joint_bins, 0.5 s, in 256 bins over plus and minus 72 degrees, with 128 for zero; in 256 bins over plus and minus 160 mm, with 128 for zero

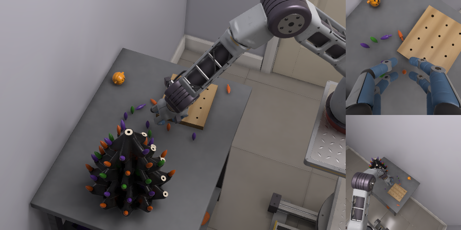R joints -30 43 104 -43 37 -154, 842 197 71, 27 -32 -91, -77 -63 0, 24, tips 18 -19 146, 18 20 146, -18 20 146, -18 -20 146. Torso joints 385. Camera 486 1271 1545, 18 -58 -79, -93 -35 4

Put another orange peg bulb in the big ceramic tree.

128 130 128 126 126 130 48 128 128 128 128 128 128 128 128 128 128 128 128 128
